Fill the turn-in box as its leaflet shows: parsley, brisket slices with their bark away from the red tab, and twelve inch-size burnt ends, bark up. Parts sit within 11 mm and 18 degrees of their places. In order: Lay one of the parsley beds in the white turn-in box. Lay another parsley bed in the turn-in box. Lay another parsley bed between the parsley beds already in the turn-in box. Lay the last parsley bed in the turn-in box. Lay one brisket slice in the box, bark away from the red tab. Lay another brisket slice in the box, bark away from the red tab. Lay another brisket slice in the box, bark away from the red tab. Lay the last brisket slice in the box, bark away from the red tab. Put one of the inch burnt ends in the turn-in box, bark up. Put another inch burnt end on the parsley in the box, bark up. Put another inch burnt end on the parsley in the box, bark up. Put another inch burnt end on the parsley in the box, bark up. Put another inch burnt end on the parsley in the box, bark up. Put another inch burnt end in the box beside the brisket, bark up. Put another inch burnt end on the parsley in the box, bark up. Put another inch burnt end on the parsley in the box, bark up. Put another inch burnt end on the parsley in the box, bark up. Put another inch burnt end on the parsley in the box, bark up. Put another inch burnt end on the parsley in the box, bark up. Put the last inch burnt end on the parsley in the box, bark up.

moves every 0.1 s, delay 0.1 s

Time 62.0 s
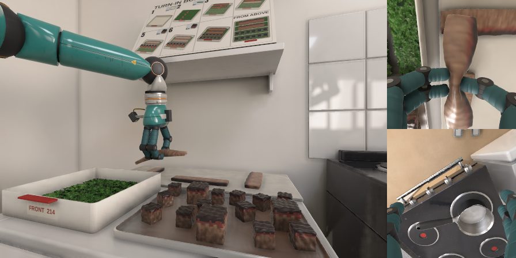C499 R586458238500600501431499572126t500425646i512574647m488574647e608436176 L471518377502600509531491595010t500517630i512490631m488490631e410452327 E546500

L455493477498500501500
L455496476505500498500e483445450
L466499481507500497500
L480502489506500497500
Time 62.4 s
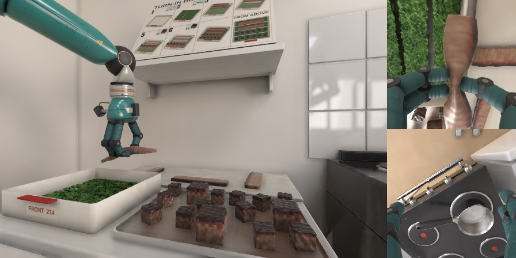C499 R586459238500600502431499572126t500425646i512574647m488574647e608437176 L453516368504599513531487594010t500517630i512490631m488490631e404433310 E546500

L491503496504500499500
hold
hold
hold
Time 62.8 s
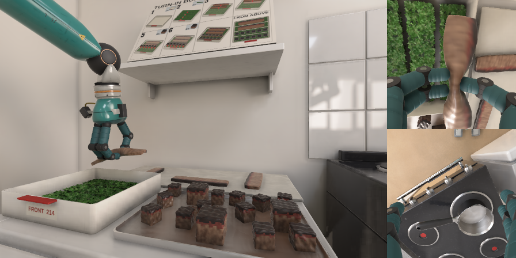C500 R586459238500600501431499572126t500425646i512574647m488574647e608437175 L451517367505599516530483594010t500517630i512490631m488490631e403430306 E546500

hold
hold
hold
L500507500
